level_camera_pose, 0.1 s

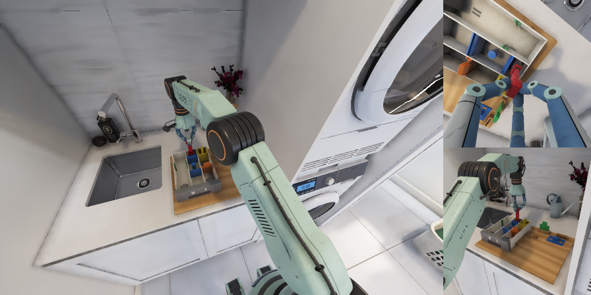R -159 464 538, 1 100 -3, -33 3 94, 10, tips 0 -19 147, 6 7 143, -8 7 143. Base. Head -18 43. Camera 609, 0 69 73, 100 0 0
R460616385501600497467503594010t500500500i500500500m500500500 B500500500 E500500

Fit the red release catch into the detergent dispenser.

R460617385501600497467503594001t500527484i499481494m503483494
